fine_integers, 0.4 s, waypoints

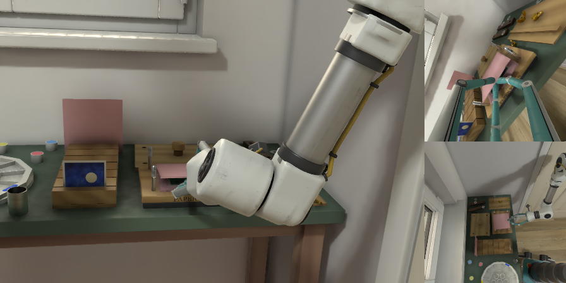R 361 -339 54, 90 20 -38, -37 -8 -93, 0, tips 0 -6 200, 5 4 200, -5 4 200. Base. Camera -451 -380 380, 95 2 -30, 4 -100 5
36063,-33903,5353,-16092,12935,-8690,23,0,-634,19980,470,445,19963,-510,440,19969,0,0,0

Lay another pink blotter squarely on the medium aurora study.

36013,-33967,4932,-16108,12963,-8684,721,0,-1234,19974,1086,565,19939,-1017,557,19967,-4,5,-1
